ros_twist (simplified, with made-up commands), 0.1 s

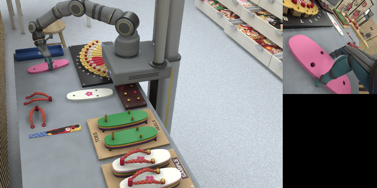R 464 -183 7, 0 2 -100, -23 97 2, 77, tips 13 -7 104, 18 83 106, 3 83 105. Base. Camera 492 1449 984, -28 -75 -60, -95 31 5

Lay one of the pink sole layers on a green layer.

twist: {linear: {x: 0.000, y: 0.001, z: 0.135}, angular: {x: 0.00, y: 0.00, z: 0.00}}
gripper: {position: 0.076}
thumb: {thumb_x: 0.002, thumb_y: 0.011, thumb_z: 0.004}
index: {index_x: 0.000, index_y: 0.000, index_z: 0.000}
middle: {middle_x: 0.000, middle_y: 0.000, middle_z: 0.000}
cmd_vel: {linear: {x: 0.000, y: 0.000}, angular: {z: 0.00}}
